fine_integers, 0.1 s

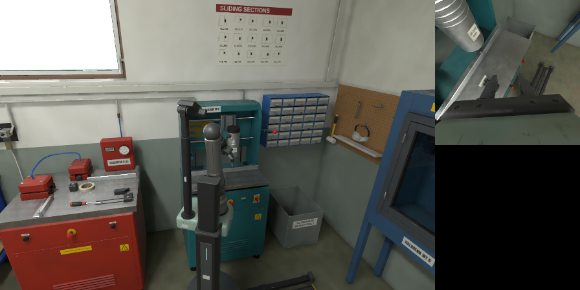R 444 -6 289, 54 -32 -78, -50 -86 1, 44. Base. Camera -1226 -315 1061, 90 22 -38, 25 -97 2
44387,-561,28880,27063,-7260,9574,4440,0,0,0

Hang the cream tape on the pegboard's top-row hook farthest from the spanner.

44457,-598,28850,27114,-7290,9554,4440,-3046,5842,662
